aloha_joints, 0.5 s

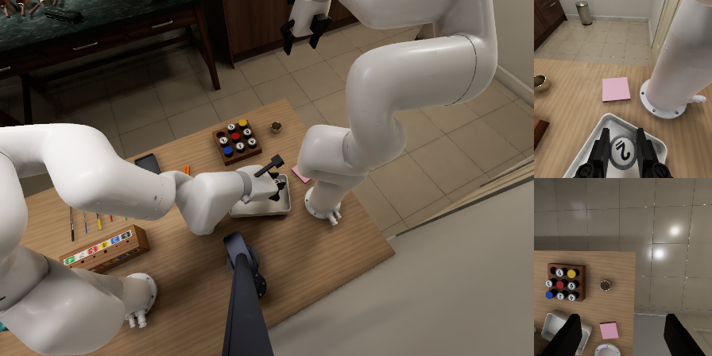R joints -39 -16 18 121 14 71 -26, 466 -432 1106, 11 11 -99, 1 -99 -11, 89. L joints 57 13 20 149 -6 -28 -4, 156 -187 928, 7 -73 -68, -99 -10 0, 31. Camera -105 -28 1587, 39 -20 -90, -45 -89 0
[0.989, 0.229, 0.352, 2.607, -0.097, -0.491, -0.066, 0.35, -0.675, -0.280, 0.312, 2.109, 0.239, 1.245, -0.449, 1.00]

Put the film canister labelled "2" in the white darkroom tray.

[1.015, 0.277, 0.336, 2.603, -0.065, -0.532, -0.100, 0.00, -0.675, -0.280, 0.312, 2.109, 0.239, 1.245, -0.449, 1.00]
